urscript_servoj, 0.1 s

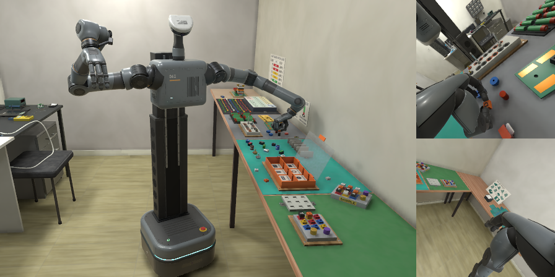R joints -30 76 76 128 98 -99 20, 352 -458 434, 0 0 -100, 100 0 0, 96, tips 17 -13 122, 29 106 123, 6 107 125, -18 107 121. L joints -34 77 14 74 107 -101 -148, 168 651 25, 0 0 -100, 43 90 0, 4, tips 17 -31 108, 25 -58 109, 6 -44 66, -13 -41 59. Torso joints 683. Base. Camera 1607 -665 644, -82 45 -34, 47 88 2
servoj([-0.5188, 1.3219, 1.3216, 2.2335, 1.7040, -1.7206, 0.3530]) # right
rq_move(0) # right
set_thumb([0.017, -0.013, 0.122]) # right
set_index([0.029, 0.106, 0.123]) # right
set_middle([0.006, 0.107, 0.125]) # right
set_ring([-0.018, 0.107, 0.121]) # right
servoj([-0.5911, 1.3482, 0.2395, 1.2865, 1.8729, -1.7667, -2.5755]) # left
rq_move(244) # left
set_thumb([0.017, -0.031, 0.108]) # left
set_index([0.025, -0.058, 0.109]) # left
set_middle([0.006, -0.044, 0.066]) # left
set_ring([-0.013, -0.041, 0.059]) # left
set_torso([0.683])
set_base([0.000, 0.000, 0.0000])

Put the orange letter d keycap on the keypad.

servoj([-0.5187, 1.3210, 1.3222, 2.2335, 1.7042, -1.7209, 0.3524]) # right
servoj([-0.5968, 1.3495, 0.2451, 1.2900, 1.8753, -1.7680, -2.5737]) # left
rq_move(255) # left
set_thumb([0.017, -0.035, 0.106]) # left
set_index([0.025, -0.053, 0.107]) # left
set_middle([0.006, -0.045, 0.065]) # left
set_ring([-0.013, -0.041, 0.058]) # left
set_base([0.000, 0.000, -0.0002])
